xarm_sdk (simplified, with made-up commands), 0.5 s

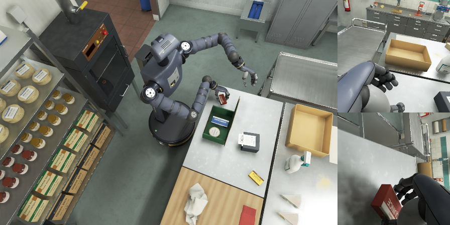R 456 163 34, 42 -39 -82, 68 74 0, 45, tips 16 18 124, 21 78 126, 4 78 125, -12 72 122, -28 73 109. L 601 217 270, 41 -58 -70, -81 -58 0, 34, tips 15 -23 124, 21 -71 125, 4 -72 125, -12 -72 122, -28 -74 109. Base. Camera 677 -675 1483, -32 32 -89, 83 55 -11
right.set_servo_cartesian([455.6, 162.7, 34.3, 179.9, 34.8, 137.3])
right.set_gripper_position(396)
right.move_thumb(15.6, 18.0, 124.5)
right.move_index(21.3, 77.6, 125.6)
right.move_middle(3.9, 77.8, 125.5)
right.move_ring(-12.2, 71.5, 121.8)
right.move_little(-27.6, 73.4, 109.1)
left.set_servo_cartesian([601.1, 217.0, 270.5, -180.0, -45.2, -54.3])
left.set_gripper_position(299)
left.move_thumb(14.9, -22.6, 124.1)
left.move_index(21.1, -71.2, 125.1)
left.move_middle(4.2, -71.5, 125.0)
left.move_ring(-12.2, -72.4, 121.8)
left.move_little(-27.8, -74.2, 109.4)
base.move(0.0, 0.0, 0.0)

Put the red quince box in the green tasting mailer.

right.set_servo_cartesian([454.9, 162.9, 55.9, 179.9, 34.7, 137.3])
right.set_gripper_position(263)
right.move_thumb(15.9, 32.8, 121.6)
right.move_index(21.0, 67.9, 124.5)
right.move_middle(3.9, 71.1, 124.3)
right.move_ring(-12.2, 70.9, 121.8)
right.move_little(-27.6, 72.8, 109.1)
left.set_servo_cartesian([600.9, 217.0, 270.6, -179.9, -45.2, -54.3])
left.move_thumb(15.0, -22.2, 124.2)
left.move_index(21.2, -71.3, 125.1)
left.move_middle(4.2, -70.8, 125.2)
left.move_ring(-12.2, -72.3, 121.8)
left.move_little(-27.7, -74.7, 109.4)
base.move(0.1, 0.0, 0.0)
